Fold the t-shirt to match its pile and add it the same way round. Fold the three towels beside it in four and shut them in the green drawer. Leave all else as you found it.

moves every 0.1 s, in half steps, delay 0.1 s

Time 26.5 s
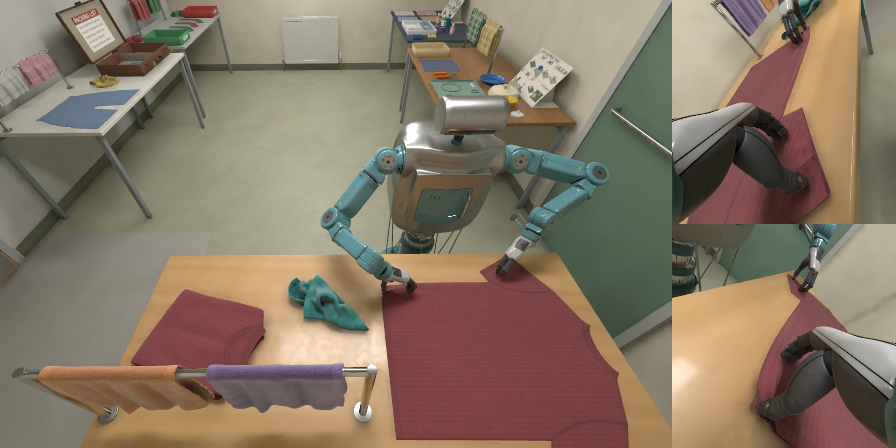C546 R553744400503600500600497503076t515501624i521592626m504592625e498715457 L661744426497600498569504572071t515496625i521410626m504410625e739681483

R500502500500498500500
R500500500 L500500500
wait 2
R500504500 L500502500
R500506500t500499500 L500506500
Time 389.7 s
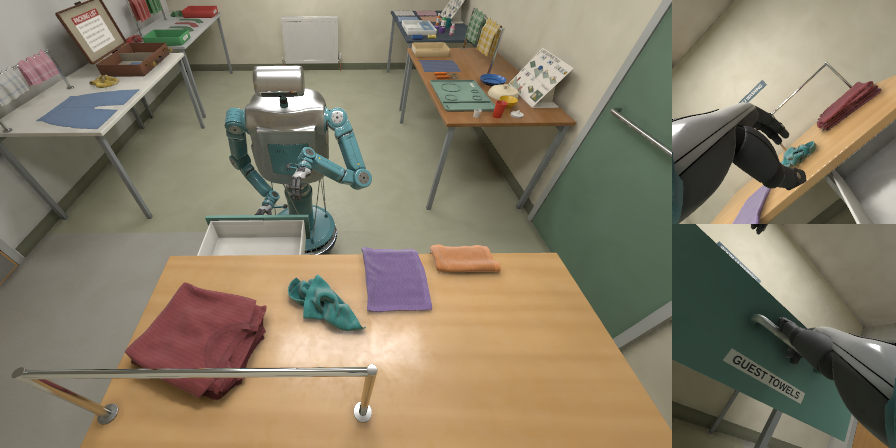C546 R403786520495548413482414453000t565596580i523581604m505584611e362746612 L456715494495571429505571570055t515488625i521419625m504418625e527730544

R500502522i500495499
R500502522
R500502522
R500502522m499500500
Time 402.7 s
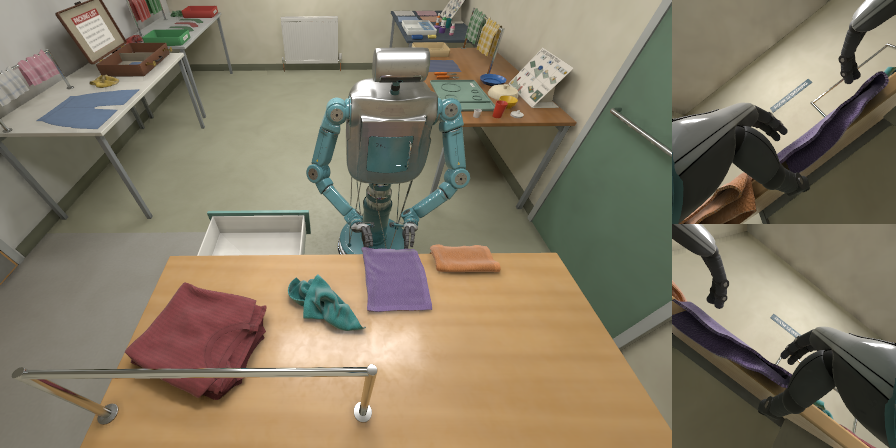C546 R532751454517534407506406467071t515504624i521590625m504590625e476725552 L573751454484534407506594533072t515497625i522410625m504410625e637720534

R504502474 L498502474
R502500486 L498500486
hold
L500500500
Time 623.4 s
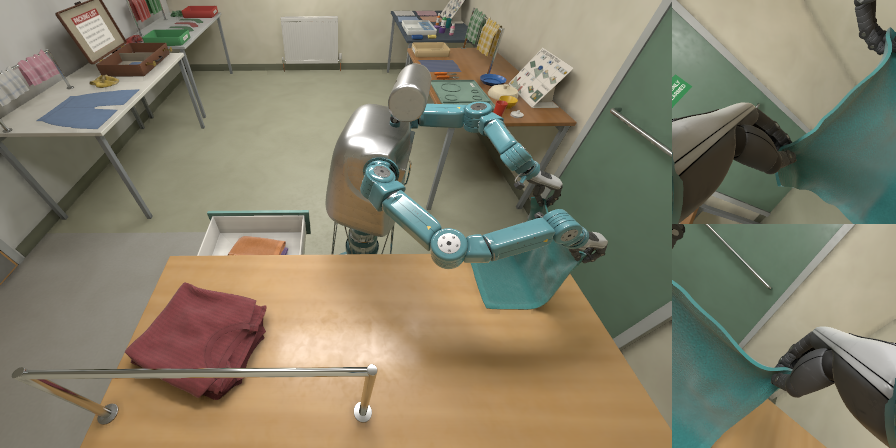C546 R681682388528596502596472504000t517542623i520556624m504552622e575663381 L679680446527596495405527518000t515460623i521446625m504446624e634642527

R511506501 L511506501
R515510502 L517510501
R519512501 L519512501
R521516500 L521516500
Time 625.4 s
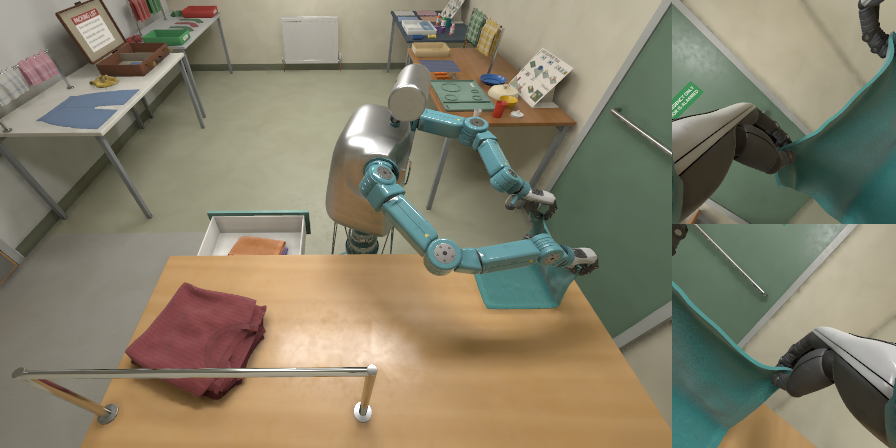C546 R687699389544590502590456505000t517542623i520556624m504552622e574675382 L686697446543590492412544517000t515460623i521446625m504446624e636658528

R473510500502500491500 L473512500498500492500
R473510500502500493500 L473512500500500494500
R473510500500500494500 L471512500500500494500
R473512500500500494500 L473512500498500494500
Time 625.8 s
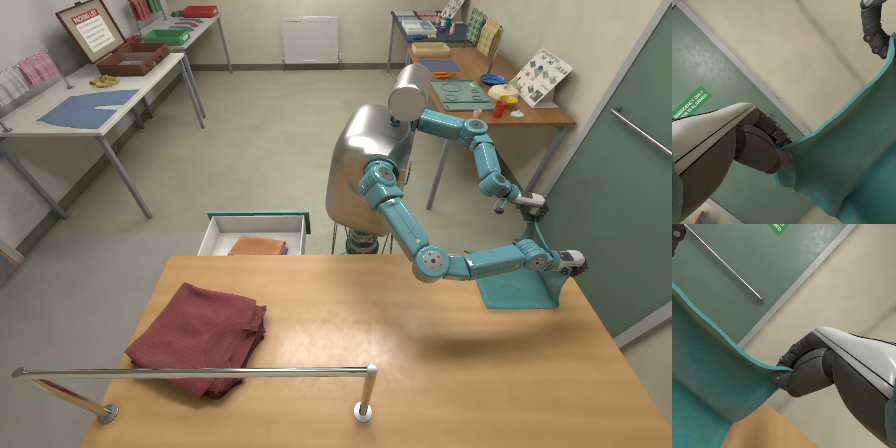C546 R681702389549587502587451504000t517542623i520556624m504552622e565678379 L680700446549587491415550517000t515460623i521446625m504446624e636660528

R473510500500500494500 L473512500498500494500e498502492
R473510500500500494500 L473512500500500494500
R475512499500498494500e469502488 L473512500500500494500
R475512499500498494500e470502490 L473514500498500494500
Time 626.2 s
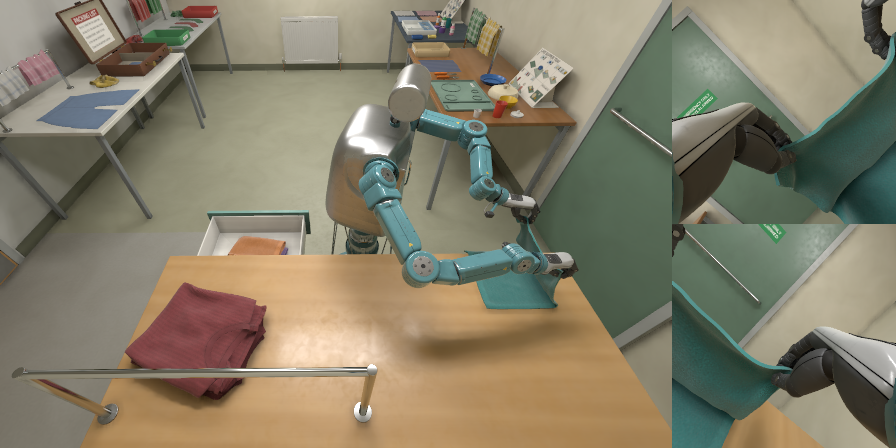C546 R675704389554584502584446505000t517542623i520556624m504553622e558681376 L674702446553584490417554517000t515460623i521446625m504446624e635661528

R475512499500500494500e471506492 L475514499498500494500e494524495
R475514499503500495500e472510496 L475514499498500494500e494530495
R477514499501500496500e472512496 L477516499e493528496
R477516501501500496500e474512497 L477516499501500496500e492526494
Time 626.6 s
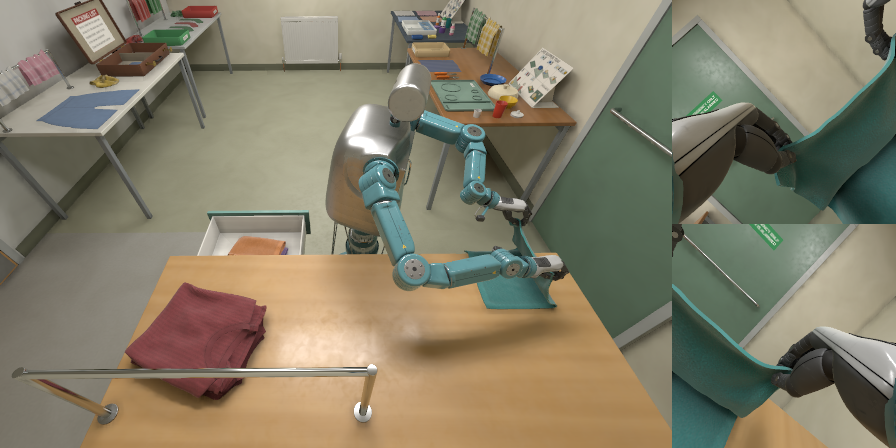C546 R669707388558582503582442505000t517542623i520556624m504553622e550683374 L668706446557582489420558516000t515460623i521446625m504446625e634667527

R477516501501500496500e474512497 L477518501500500494500e492528494
R477518499501500496500e475512499 L477518501e493528496
R477518499501500496500e475512499 L479520500499498496500e491530497
R477518501501500496500 L479520500499500496500e489534497
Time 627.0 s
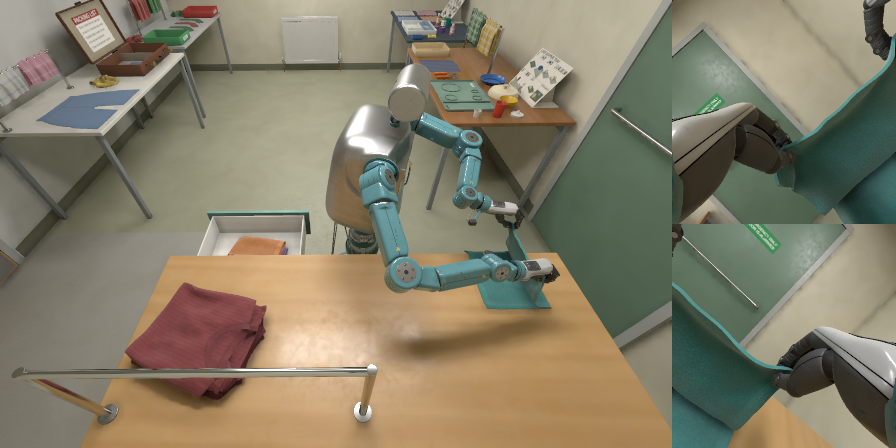C546 R665710388560580503580440504000t517542623i520556624m504553622e546685374 L664709446559580489422560516000t515460623i521446625m504446625e633672526

R479520500499500496500 L479520500498500494500e487540500
R479520500498500494500 L479520500e485542498
R479520500501500496500 L479522500501500496500e483542499
R479522500501500496500 L479522500500500494500e483536499
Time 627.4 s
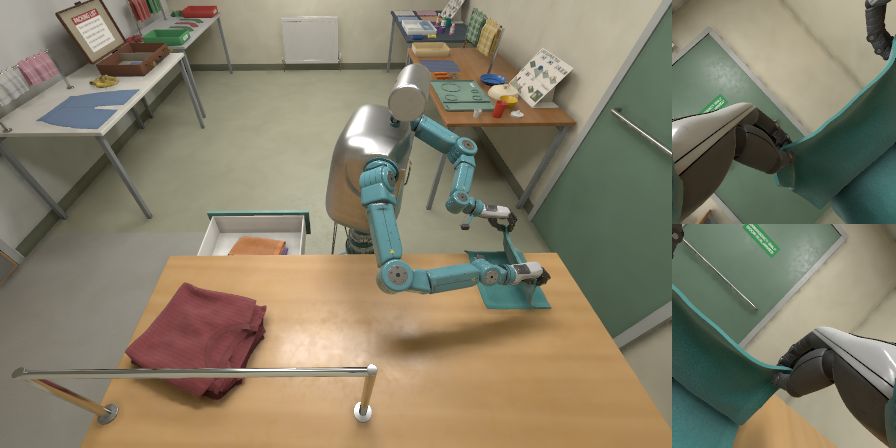C546 R660714388563578503577437504000t517542623i520556624m504553622e541688375 L659713446562578488424563515000t515460623i521446625m504446625e630680526

R481522499501500496500 L481522499e485530498
R481522499501500496500 L481522499499500496500e485528498
R481520499 L481522499499500496500e485526498
R481520499499500498500 L481522499499500496500e485526498
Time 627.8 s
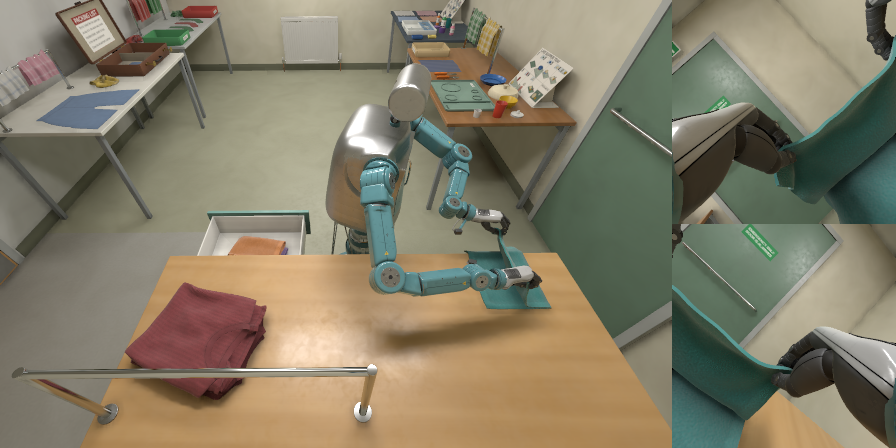C546 R655719388565576503576435504000t517542623i520556624m504553622e535693377 L655719446565575488426566515000t515460623i521446625m504446625e626688525

R481522499499500496500 L483522499e483526499
R481522499 L484524501499500498500e483526499
R481522499501500498500 L482524501499500498500e483526499
R483522499501500498500 L483524499499500498500e483526499
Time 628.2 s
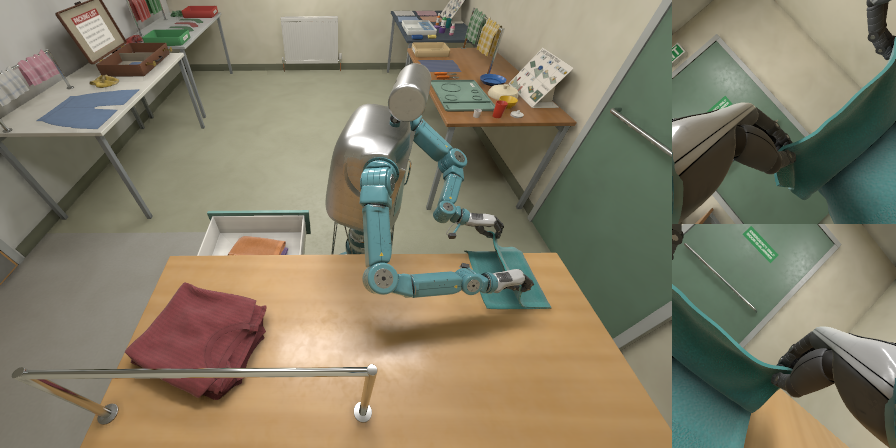C546 R651724388567574503574433504000t517542623i520556624m504553623e530696379 L651724446566574487427567514000t515460623i521446625m504446625e622694525

R483524499 L485522498499500498500e481526499
R483524499499500498500 L484524501499500498500e478530502
R484522501 L484524501499500496500e474532504
R485522500499500498500 L485524500e476528503
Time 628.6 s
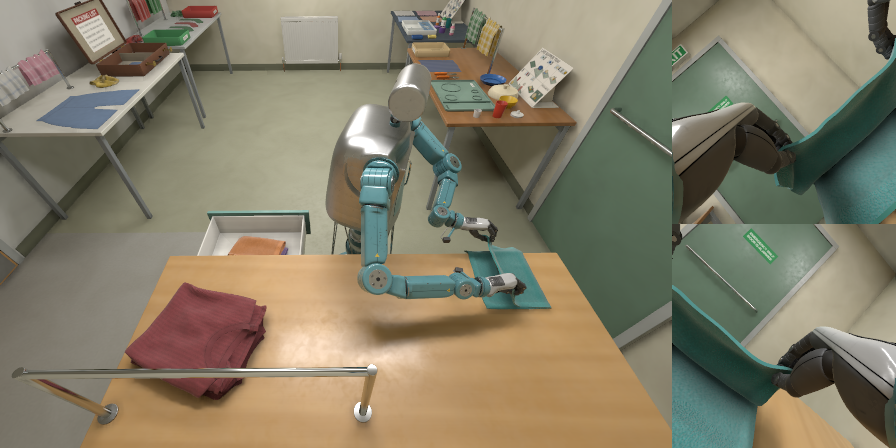C546 R648728388568573504573432504000t517542623i520556624m504553623e528698380 L648728446567573487428568514000t515460623i521446625m504446625e619698525

R487520500 L489520499499500498500e480522502
R490516501501500498500 L492516500e484518503
R494510500 L494512500e486516502
L496506499
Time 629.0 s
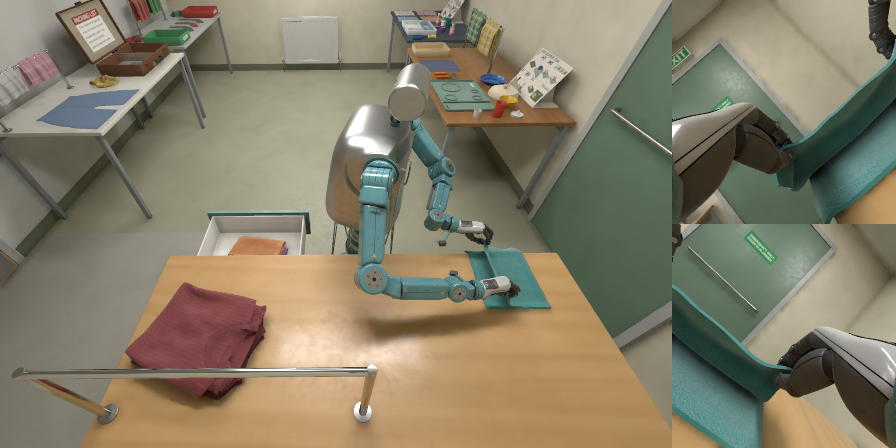C546 R645732388569572504572431504000t517542623i520556624m504553623e525701382 L645732446568572487429569514000t515460623i521446625m504446625e614704526

R500502500 L498502501
hold
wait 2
R498502499 L498502499
R494504500 L496504499499500498500e490510501
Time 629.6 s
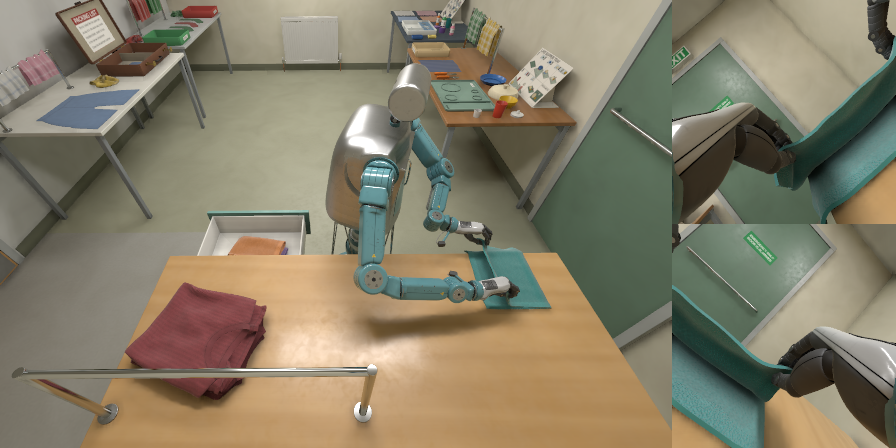C546 R645732388569572504572431504000t517542623i520556624m504553623e525701383 L645733446568572487429569514000t515460623i521446625m504446625e613705526

R492508500499500498500 L492508500e484516503
R490510501 L490510501e482518501
R487512500499500498500 L487512500499500498500e482516501
R487514500 L487512498e481516499
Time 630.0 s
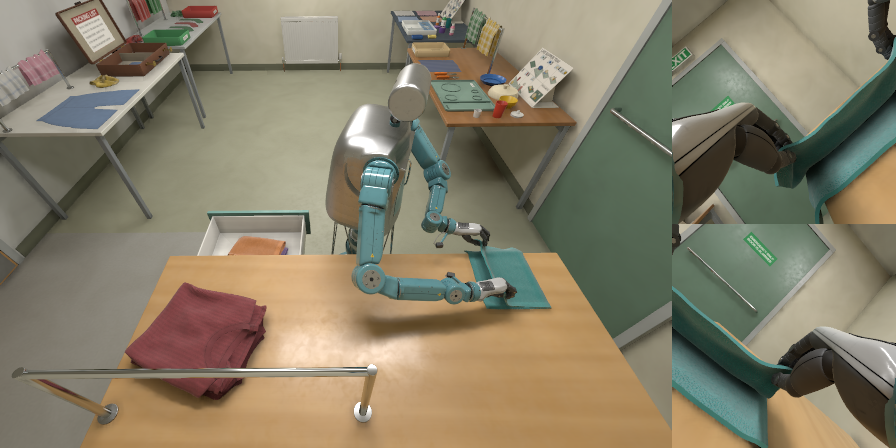C546 R643734388570572504571430504000t517542623i520556624m504553623e523702383 L643734446569571487430570514000t515460623i521446625m504446625e611707527

R487514500 L487514498499500498500e481516499
R487514500499500498500 L489514499e482514501
R488514502 L490514501499500498500e482514501
R490516501501502498500 L490514501e482514501
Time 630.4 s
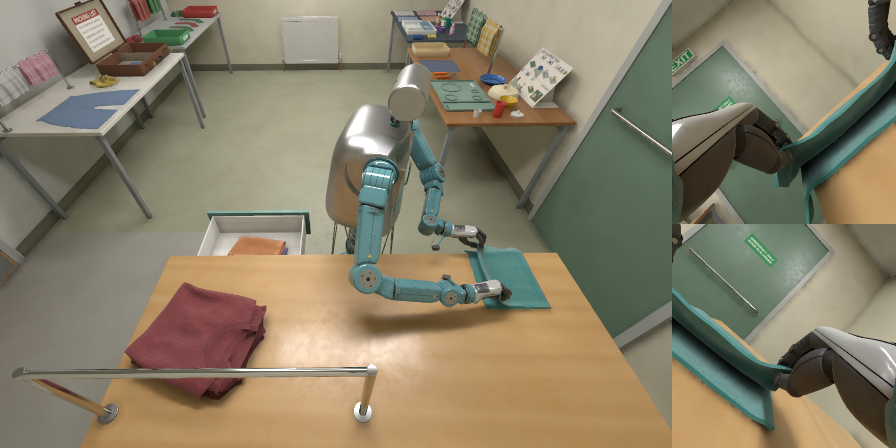C546 R640738388571571503571429504000t517542623i520556624m504553623e520704385 L640737446570570486431571513000t515460623i521446625m504446625e606711527

R489516499 L489516499e482514501
R489514499499500498500 L489514499501500498500e482512501
R490514501 L489514499
R492512500 L492514500499500498500
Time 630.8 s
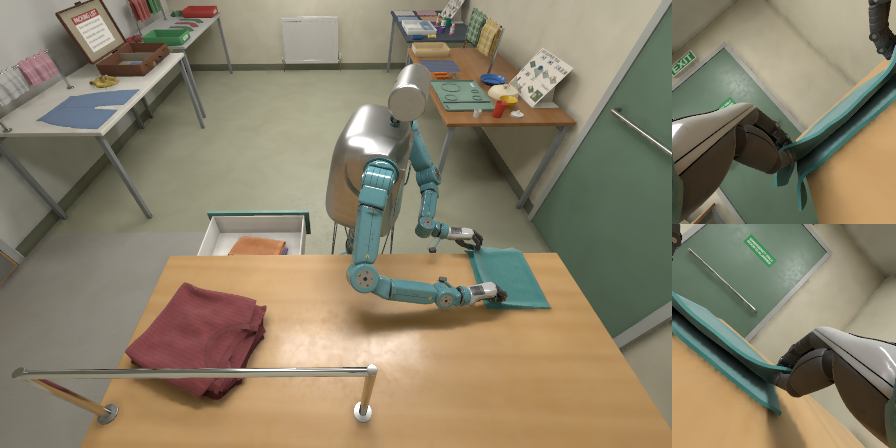C546 R638740388572570503570428504000t517542623i520556624m504553623e519705387 L638740446571570487432572514000t515460623i521446625m504446625e603714527

R494510500 L494510502
R496508499 L496508501e489508503
Le489506503
R498502501
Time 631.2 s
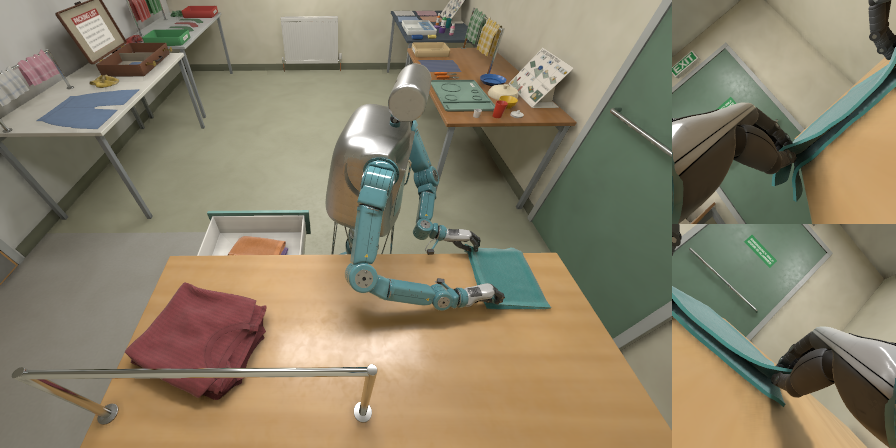C546 R637742388572570503570428504000t517542623i520556625m504553623e518706388 L637743446571569486432572513000t515460623i521446625m504446625e600715527

hold
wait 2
R500498500t500514494i500489496m500498500 L500498500
R500496500t500512495i500490496m500499500 Lt502490497i500506498m500502499
R499496498501500498500t500508497i500493498m500501501 L498496501t501500500i500499500m500497500
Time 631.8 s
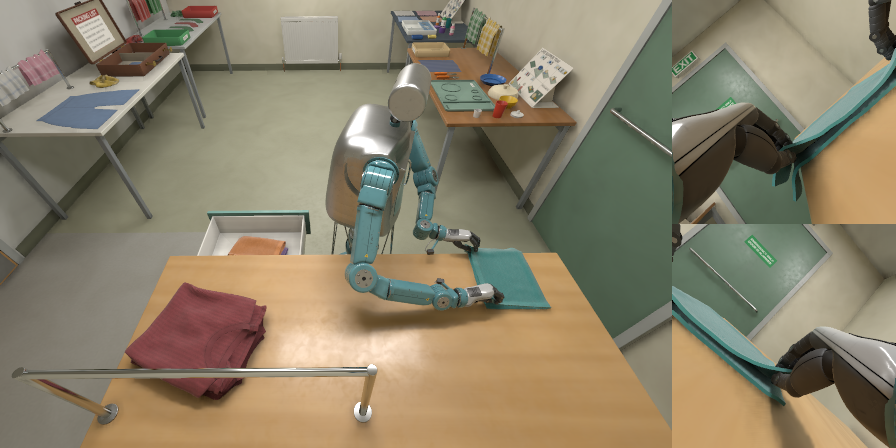C546 R637742388572570503570428504000t517542623i521556625m504553623e518706388 L637742446571569486432572513000t515460623i521446625m504446625e600715527

R498494499t498499500i500499500m500505502 L498494501t500505501i500496501m500496501
R496494499t498490501i500506500m500510502 L494494500t501510501i500491501m500491501
R494492500t498493501i500503500m500506501 L491494498t501507501i500495500m500496501
R487494500t499487501i500509501m500508501 L485494498t500508500i500493500m500494500
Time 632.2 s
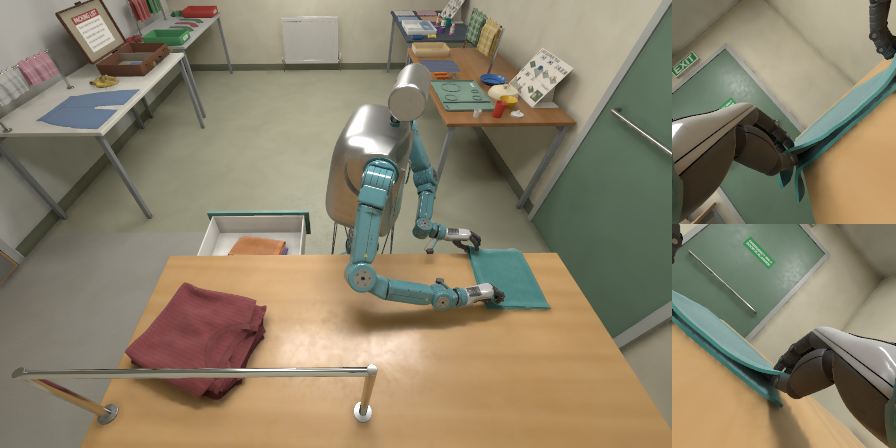C546 R636741388572569504569428503010t515535624i521560625m504560625e517705388 L636741446571569486432572513014t515467625i521439626m504439626e599715527

R483496499t500495501i500503501m500503501 L483494499t500501500i500499500m500499500
R482496501t500493500i500506500m500506500 L481494499t500505500i500495500m500494500
R482496501t500499500i500501500m500502500 L481496499t500501500i500499500m500498500e488508502
R483496499t500496500i500504500m500504500 L483496499t500505500i500495500m500495500e486508502
